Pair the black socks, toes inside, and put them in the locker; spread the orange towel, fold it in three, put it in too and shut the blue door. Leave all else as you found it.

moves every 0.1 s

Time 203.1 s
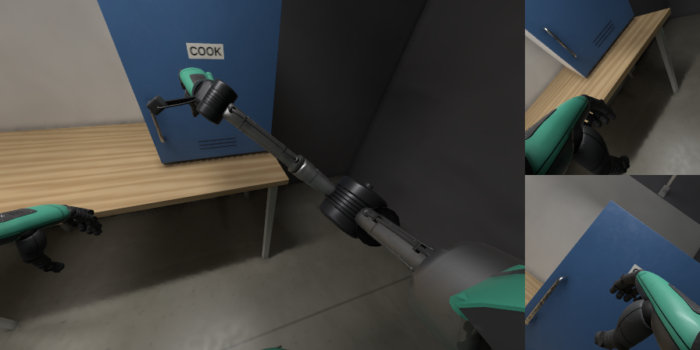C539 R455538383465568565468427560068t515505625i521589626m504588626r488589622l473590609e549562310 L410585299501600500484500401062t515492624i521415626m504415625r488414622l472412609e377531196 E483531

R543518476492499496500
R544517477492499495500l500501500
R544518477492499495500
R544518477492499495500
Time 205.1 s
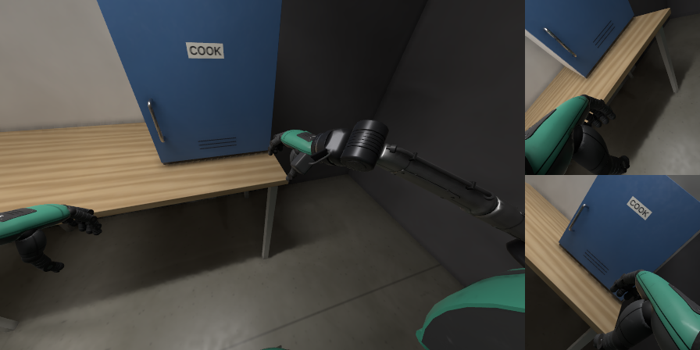C539 R518564348480592533453461579073t515503625i521591626m504591626r488591622l473592608e615552279 L410584299500600500484500401062t515492624i521415626m504415625r488414622l472412609e377531196 E483531

hold
hold
hold
hold
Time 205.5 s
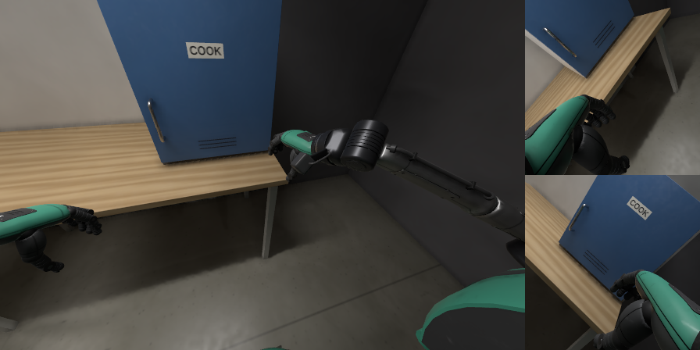C539 R518564348480592533453462579073t515503625i521591626m504591626r488591622l473592608e615552279 L410584299500600500484500401062t515492624i521415626m504415625r488414622l472412609e377531196 E483531

hold
hold
hold
hold
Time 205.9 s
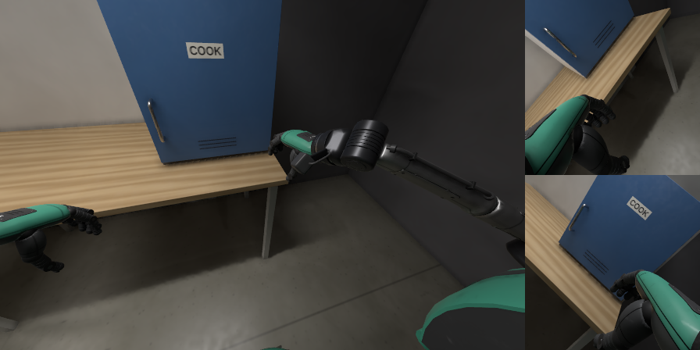C539 R518564348480592533453461579073t515503625i521591626m504591626r488591622l473592608e615552279 L410584299500600500484500401062t515492624i521415626m504415625r488414622l472412609e377531196 E483531

done
